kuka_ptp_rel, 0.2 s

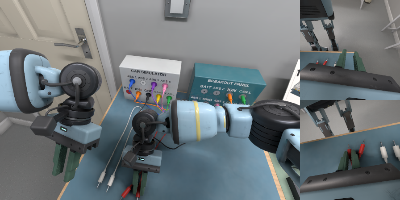R joints 100 11 -99 92 -65 79 -94, 303 34 16, -66 11 -75, 17 99 0, 11. L joints 123 38 -99 118 -53 106 -121, 302 191 174, -61 25 -75, 39 92 -1, 23. Torso joints 407. Base. Head 0 46. Camera 194 0 514, 70 0 -72, 0 -100 0

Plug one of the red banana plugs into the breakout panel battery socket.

R: PTP_REL {A1 1.79, A2 2.05, A3 1.36, A4 2.31, A5 1.41, A6 1.42, A7 0.73}
R: GRIP(0.0)
L: PTP_REL {A1 0.52, A2 -1.26, A3 -0.59, A4 -0.38, A5 0.25, A6 -0.44, A7 -0.28}
